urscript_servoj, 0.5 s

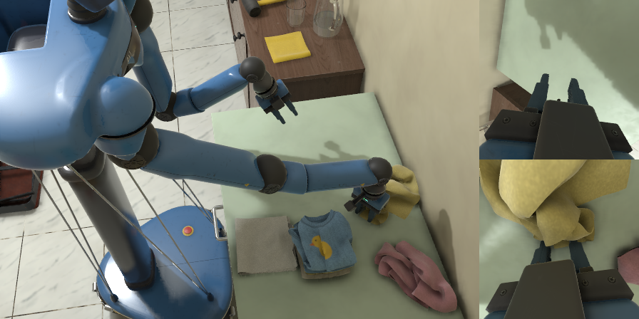R joints -4 47 33 0 -80 -36, 675 -172 813, 0 0 -100, 64 -77 0, 34. L joints -11 0 127 0 -98 -68, 490 138 951, 47 -9 -88, -87 -22 -44, 36. Torso joints 685. Base. Camera 258 -890 2172, 4 58 -81, 99 -13 -5
servoj([-0.0743, 0.8227, 0.5683, -0.0039, -1.3905, -0.6226]) # right
rq_move(162) # right
servoj([-0.1858, -0.0077, 2.2203, 0.0018, -1.7163, -1.1821]) # left
rq_move(157) # left
set_torso([0.685])
set_base([0.000, 0.000, 0.0000])

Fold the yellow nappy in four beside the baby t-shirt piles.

servoj([-0.0653, 0.8593, 0.4888, 0.0006, -1.3534, -0.6322]) # right
rq_move(200) # right
servoj([-0.1855, -0.0060, 2.2187, 0.0020, -1.7170, -1.1823]) # left
set_base([0.000, 0.000, 0.0003])
